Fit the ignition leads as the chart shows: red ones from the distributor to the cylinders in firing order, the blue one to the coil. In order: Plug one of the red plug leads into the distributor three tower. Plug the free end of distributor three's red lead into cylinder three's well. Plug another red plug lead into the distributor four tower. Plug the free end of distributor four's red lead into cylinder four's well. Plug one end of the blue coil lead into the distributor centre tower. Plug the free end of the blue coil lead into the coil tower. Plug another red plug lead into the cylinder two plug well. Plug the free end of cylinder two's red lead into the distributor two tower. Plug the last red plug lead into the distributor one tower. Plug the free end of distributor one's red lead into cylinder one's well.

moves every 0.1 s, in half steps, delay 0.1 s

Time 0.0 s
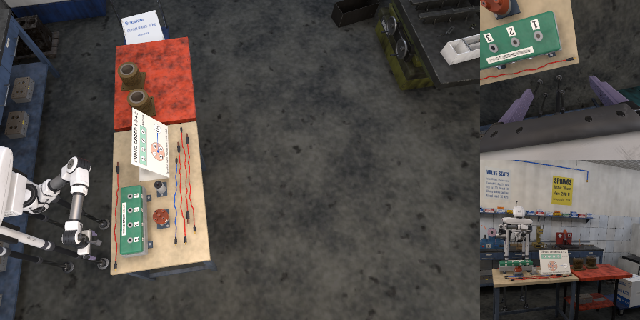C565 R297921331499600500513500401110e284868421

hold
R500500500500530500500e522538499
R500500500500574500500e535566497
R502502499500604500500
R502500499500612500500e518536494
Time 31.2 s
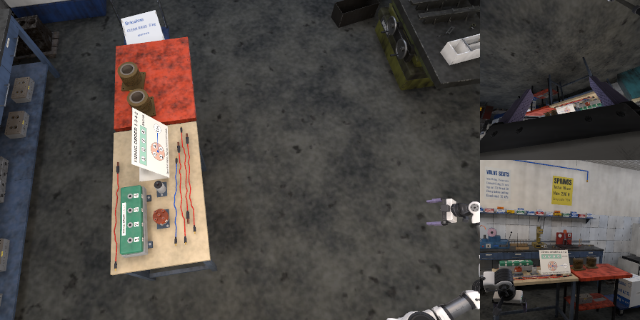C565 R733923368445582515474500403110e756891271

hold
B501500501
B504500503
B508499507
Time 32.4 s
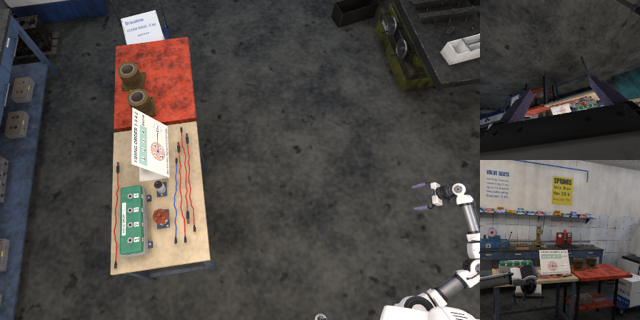C565 R717923391443582509485500401110e751891297

B544497541
B547497544
B550497547
B554498550
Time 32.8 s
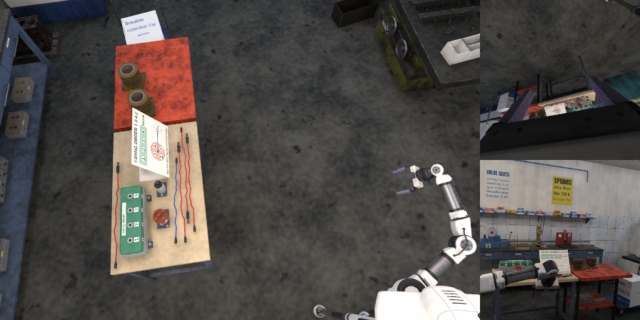C565 R697923414443582502497500400110e742891324

B557498553
B560498555
B563497558
B565497560
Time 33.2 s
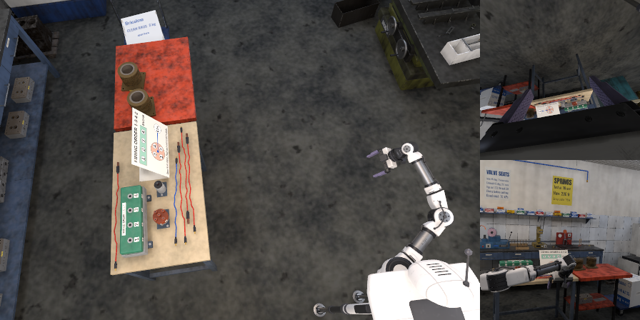C565 R666923439443582493512500401110e724891358

B567498562
B569498564
B571498566
B573498567
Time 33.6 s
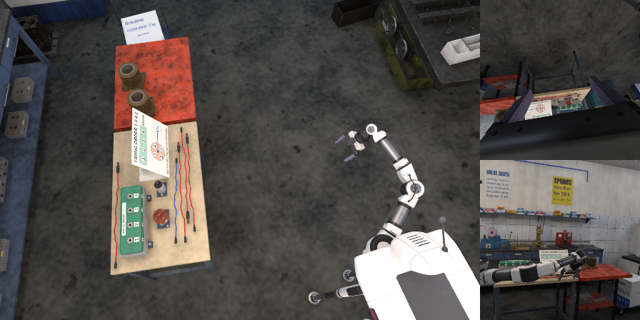C565 R626923463445582483530500405110e698891393

B574498569
B575498570
B576498571
B577498571
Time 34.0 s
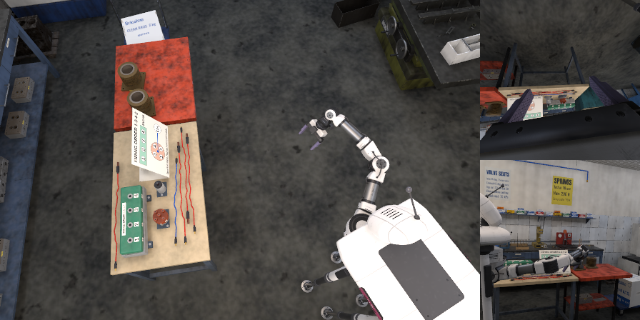C565 R576923481450582472549500413110e661891427

B578498572
B578498572
B578498572
B577498572
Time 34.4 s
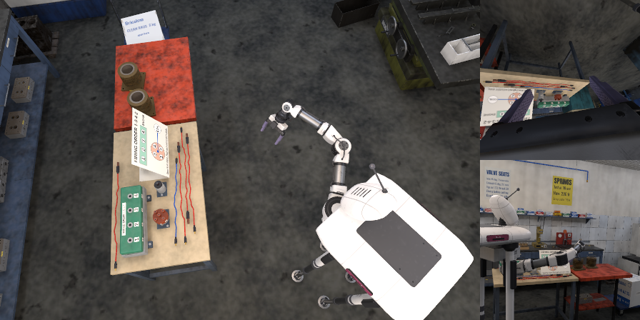C565 R522923488457582462566500425110e616891453

B577498572
B577498571
B576497570
B574497569
